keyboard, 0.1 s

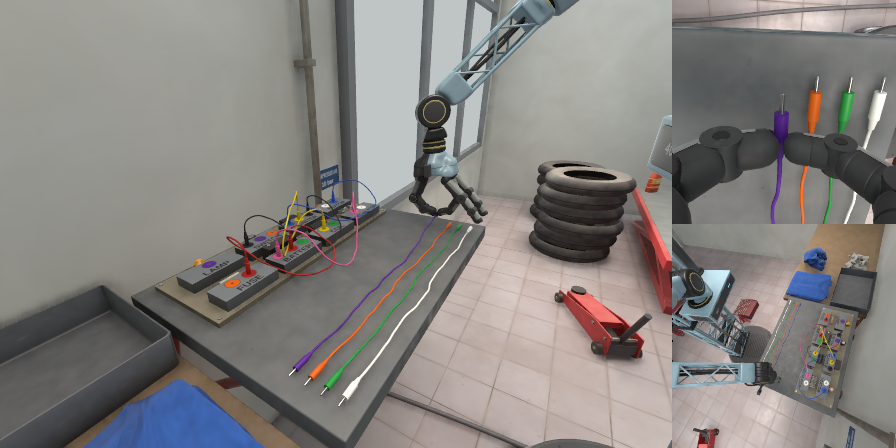R 272 340 840, 10 99 -8, 81 -13 -57, 2, tips 0 -16 158, 30 112 167, 0 10 160, -30 112 167. Base. Camera 378, -2 39 92, 100 5 0

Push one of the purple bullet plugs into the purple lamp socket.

> a11 r22 s3 e4 j1 x2 index 0 -2 2 ring 0 -2 2
